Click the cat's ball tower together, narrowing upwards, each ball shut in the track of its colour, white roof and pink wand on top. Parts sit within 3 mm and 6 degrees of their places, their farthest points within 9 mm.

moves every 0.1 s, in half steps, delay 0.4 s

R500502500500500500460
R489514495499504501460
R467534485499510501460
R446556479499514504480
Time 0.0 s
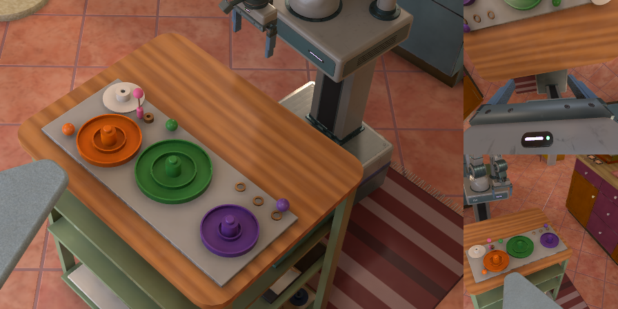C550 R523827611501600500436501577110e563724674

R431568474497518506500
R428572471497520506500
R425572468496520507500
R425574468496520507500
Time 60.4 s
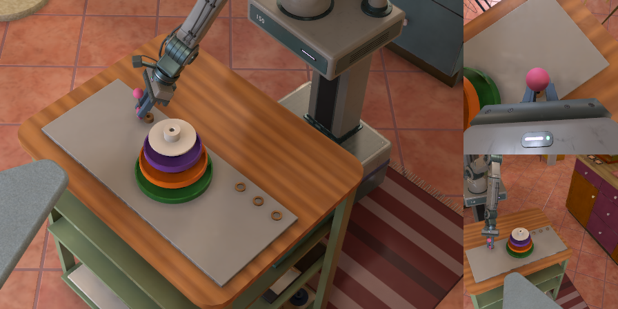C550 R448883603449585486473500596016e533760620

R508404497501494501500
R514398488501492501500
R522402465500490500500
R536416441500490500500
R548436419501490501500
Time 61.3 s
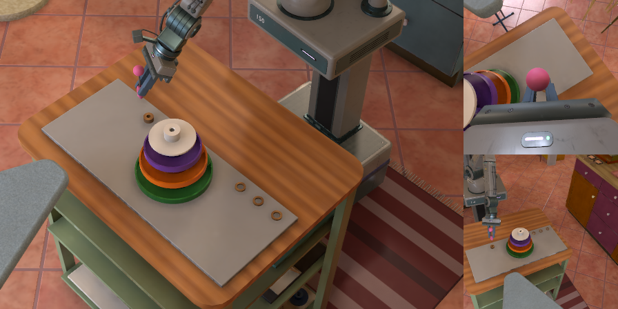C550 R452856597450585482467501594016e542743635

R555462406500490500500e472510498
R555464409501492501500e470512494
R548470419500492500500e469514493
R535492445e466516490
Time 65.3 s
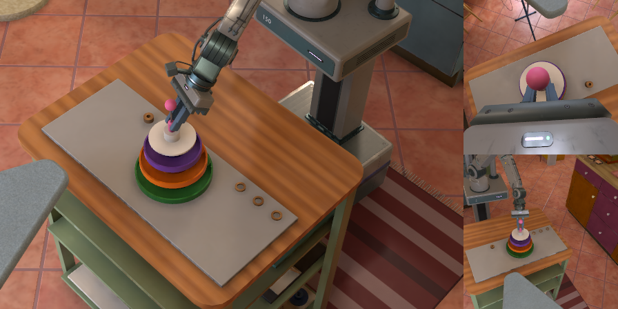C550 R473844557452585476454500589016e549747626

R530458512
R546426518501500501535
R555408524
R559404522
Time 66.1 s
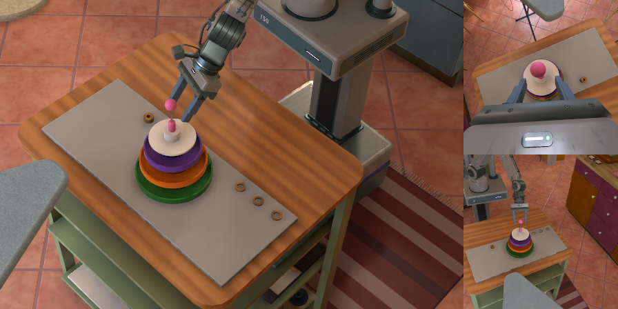C550 R479831560453585476455500589070e556740635

R516490501
hold
hold
hold
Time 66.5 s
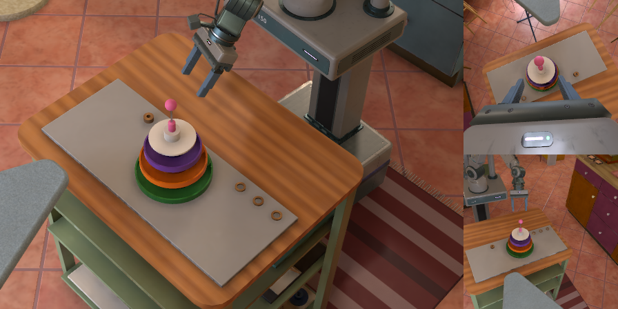C550 R487815564453585476455500589070e562732646

R503504500
hold
hold
hold
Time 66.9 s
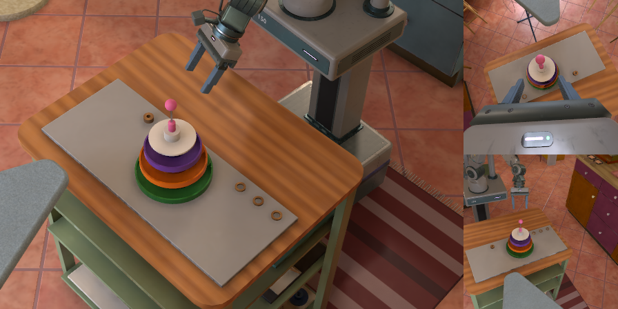C550 R488814564453585476455500589070e562732647

hold
hold
hold
hold
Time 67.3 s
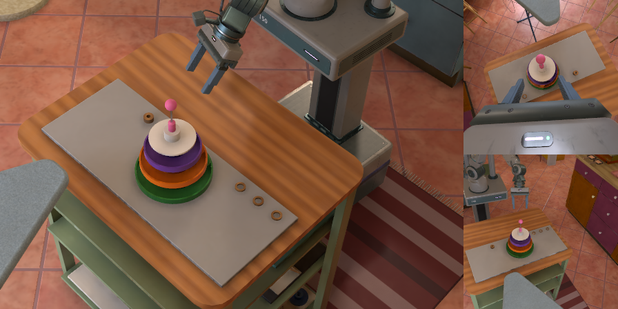C550 R489814564453585476455500589070e562732647

hold
hold
hold
hold
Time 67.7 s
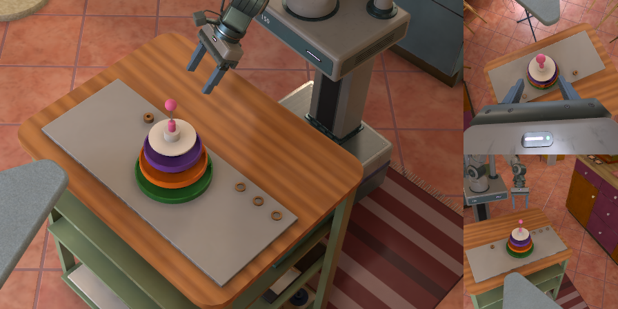C550 R489814564453585477455499589070e561732647

hold
hold
hold
hold
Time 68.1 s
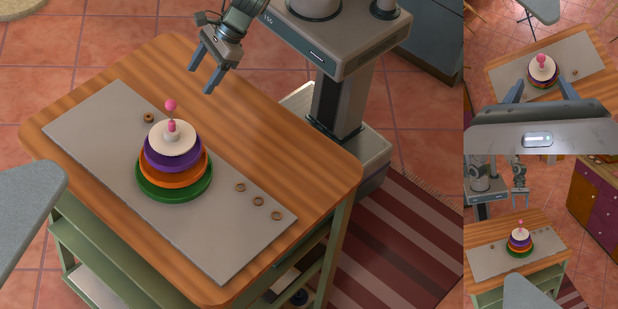C550 R489814564453585477455499589070e560732647

done
